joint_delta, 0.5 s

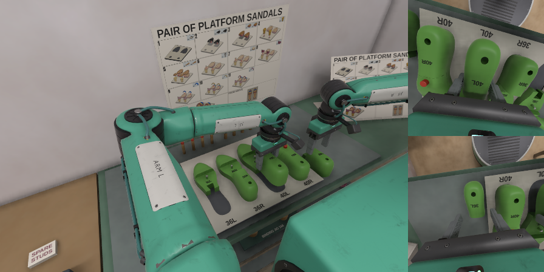R joints 95 70 -101 131 -93 84 59, 425 -305 93, 0 1 -100, -5 100 1, 67. L joints 93 4 -99 99 -89 81 99, 462 -111 78, 0 0 -100, -6 100 0, 54. Torso joints 591. Base. Camera 84 257 614, 73 -28 -62, -42 -90 -8

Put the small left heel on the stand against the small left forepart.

R491497497498490493502500 L500504500504501500499490 B500500500
